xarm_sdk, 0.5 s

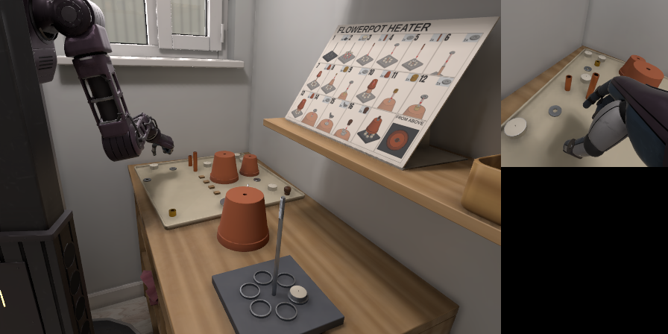R 462 -273 897, 43 20 -88, 41 -91 0, 34, tips 13 7 104, 13 72 105, 5 37 62, -8 34 55, -18 33 50. Base. Camera -763 -464 1319, 92 -13 -37, -12 -99 5
arm.set_servo_cartesian([462.4, -273.4, 897.4, -179.9, -28.4, 24.1])
arm.set_gripper_position(362)
arm.move_thumb(12.6, 7.2, 104.4)
arm.move_index(12.8, 71.5, 105.0)
arm.move_middle(5.2, 36.7, 62.1)
arm.move_ring(-7.9, 33.7, 55.0)
arm.move_little(-18.1, 33.1, 49.6)
base.move(0.0, 0.0, 0.0)

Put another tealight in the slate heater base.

arm.set_servo_cartesian([513.7, -213.5, 858.2, -180.0, -33.0, 23.8])
arm.set_gripper_position(364)
arm.move_thumb(12.7, 7.0, 104.5)
arm.move_index(12.8, 71.7, 105.0)
arm.move_middle(5.2, 36.7, 62.2)
arm.move_ring(-7.9, 33.7, 55.1)
arm.move_little(-17.9, 33.1, 49.3)
base.move(0.0, -0.1, 0.0)
